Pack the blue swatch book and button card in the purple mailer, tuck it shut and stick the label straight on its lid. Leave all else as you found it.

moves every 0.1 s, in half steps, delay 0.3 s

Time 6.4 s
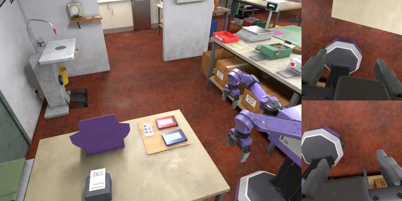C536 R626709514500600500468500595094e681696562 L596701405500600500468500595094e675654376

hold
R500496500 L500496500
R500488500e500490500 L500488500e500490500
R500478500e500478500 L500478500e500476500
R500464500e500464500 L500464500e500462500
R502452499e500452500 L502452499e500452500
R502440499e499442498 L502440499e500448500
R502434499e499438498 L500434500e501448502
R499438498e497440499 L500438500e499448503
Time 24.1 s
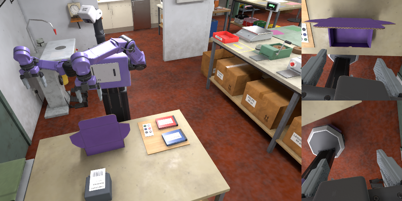C536 R316656504500600500401500486094e278643571 L418649456500600500401500486094e459601527

B501500573
B501500568
B501500563
B501500557
R498500501 L500500500 B501500549
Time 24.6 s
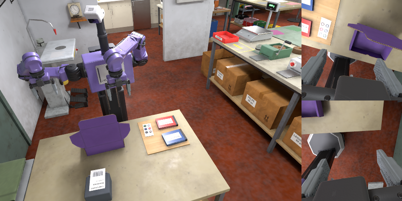C536 R343656481500600500409500459094e289643533 L454649463500600500409500459094e474601543

R498500501 L499500498 B501500541
L497500499 B501500533
B501500525
B500500517
R496500501 L497500499
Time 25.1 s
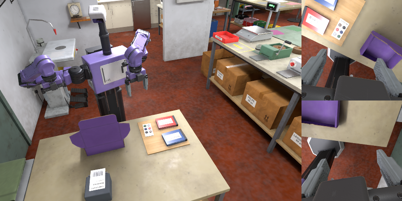C536 R364656470500600500418500443094e301643511 L476649472500600500418500443094e482601555

hold
hold
hold
hold
hold
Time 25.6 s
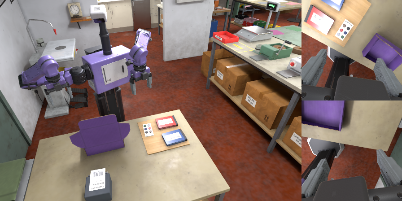C536 R368656468500600500420500440094e305643505 L481649475500600500420500440094e483601559

hold
hold
R550504514497502499460 L524522503497504499460
R596510527495506497460 L548542506495506497460
R603510527495506497460 L552544507495506497460
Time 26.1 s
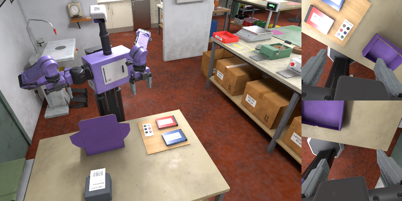C536 R368656468500600500420500440094e305643505 L480649475500600500420500440094e483601559

R573506519497504499460 L541530504496504499460
R541502510499502498460 L520516504497504499460
R521502508499502498460 L508508504497502499486
R519502507 L505506503
R523502507499502498500 L511508501499502498500
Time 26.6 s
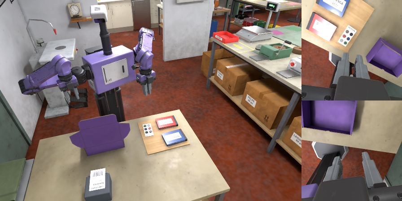C536 R383658472501600497418499442025e312645494 L489656476501600497418499443000e487600561

R527502506 L515512502
R527502506 L515512502
R523502507e521504479 L511510503498502501500
R521500508497502499500e521502481 L509508501
R523500507e514490485 L511508503497502499500e507498502
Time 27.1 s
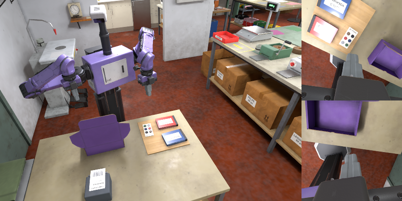C536 R388658473502600497418500443000e316647488 L490658476502600497417500444000e488600562

R525500507 L513510502e508504504
R525500507 L513510502
R552504513497502499500 L524522503497504499500
R593508524495506497500e569472447 L545540505495506497500
R632512535495508497500 L566558509492508496500
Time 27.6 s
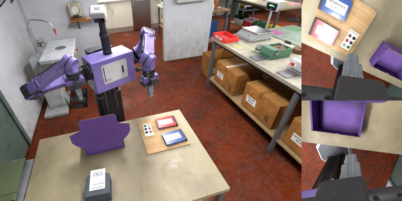C536 R393659475502600496417499444000e320647484 L493660476503600495417500445000e490600563

R653514541492510496500 L578566509491510497500
R660514543492508496500e648470431 L583568512491510497500
R658514545492508494500e658480443 L579566511491510497500
R656514544494508494500 L574564510492510494500
R654516544494508494500 L574566509492512494500
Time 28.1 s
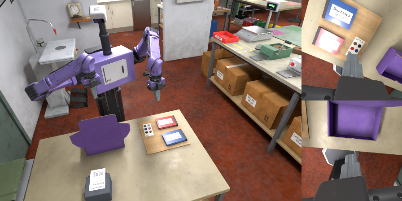C536 R415661480502600492415498448000e336641472 L504670477504600491414499449000e496601565

R657518539494510494500 L576566510492512494500
R658524537493510492500 L577566512491510497500
R656538523493510492500 L577566512491510497500
R649556506491510492500e629532519 L576566510492510494500
R635576483491510492500e610558518 L574568509492510494500
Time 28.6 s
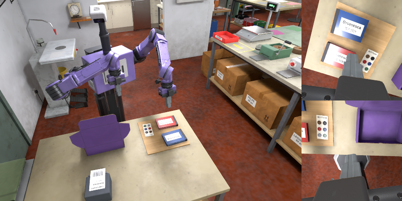C536 R448664488504599487411497454000e370636464 L520684479506599485410499457000e505604567

R620594463491510492500e589580516 L574568509492510494500
R605606447491510492500e570596516 L573570507490512495500
R596614437491510492500 L573572505490512495500
R590616432491510492500 L565576501490510495500
R588620431492510494500e547590531 L558580497492508496500
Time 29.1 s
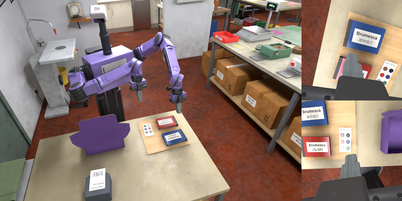C536 R478678487506598480408498461000e397642467 L537698481508597478407499464000e515611569

R581622431492508494500e549584537 L545586488
R575628433492508494500e544576541 L532590482
R562634437e538568541 L520588475
R547642442e531562539 L511582474
R531628453e521550533 L503568476
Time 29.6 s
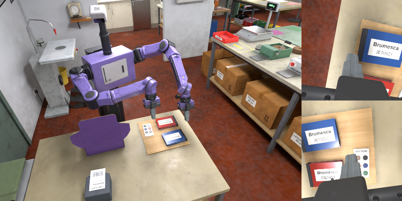C536 R497703472507596474405499468000e410660473 L550716481508596472405500470000e522623568

R518602465e515540527 L501548483
R510566478 L498526488
L499510496
L497502499
hold
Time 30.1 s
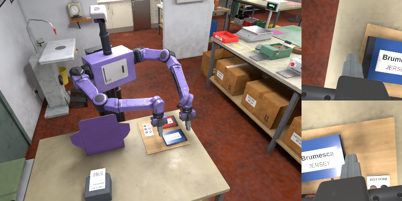C536 R506729462508596472405499470000e417672482 L552731476508596472405500470000e522637561

hold
R500506500 L499504498
R504522501 L494522495
R511540501 L487540493
R518538503 L481538491
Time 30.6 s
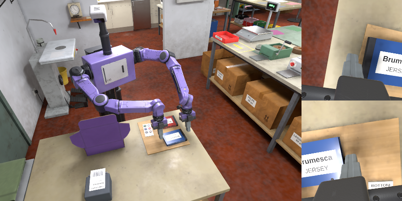C536 R506732461509596472405500470000e418673483 L552732476509596472405500470000e522638560

R523522506 L479522492
R523506507 L477506493
R521498508 L475498495
R514498506 L482498495
R510492505 L486494494
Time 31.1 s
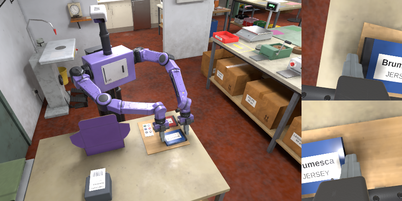C536 R509738461508596472405500470000e421675486 L549738474509596472405500470000e521642558

R511462507 L486466494e503478510
R505430511e490480480 L479432500
R481406520501492496500e462484451 L453408517499494503500
R452404536501484496500e430490430 L420406539499486504500
R424416546503476495500e406494418 L386418558499478504500
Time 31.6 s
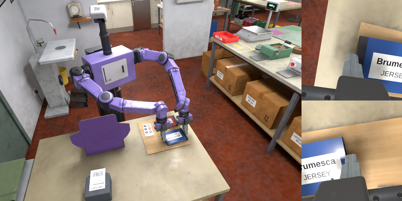C536 R510735461507596472405498470000e424673489 L548735474510596473405502469000e520640557

R406430554503470495500e395498424 L366432573499474504500
R397446559503468497500e392502435 L353450581500472506500
R396458564503466497500e394504447 L349464587500470506500
R395472566503466497500e397502457 L347474587500470508500
R395480568503466497500e397502465 L346482585500468506500
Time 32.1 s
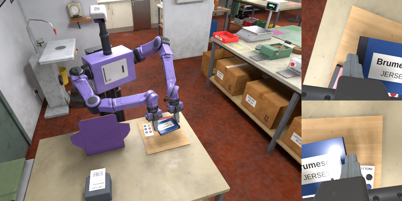C536 R496718468511596473409498458000e409671475 L531717485516595473410502456000e513615563

R395490568503466497500e400504474 L346490583500468506500
R399496567503466497500e405508483 L351498580500470506500
R416498560503472497500e422508491 L375502564500476506500
R439500548503478497500 L405504546500482506500e439484519
R470500532 L442502522
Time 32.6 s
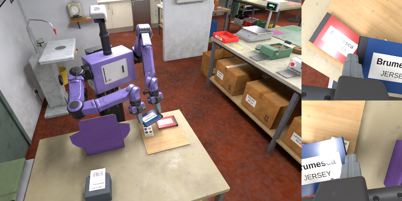C536 R472713479517596476422498437000e386671466 L502713504522595478424502436000e484595567

L470502505
R502500514
R504498511503498497500
hold
hold
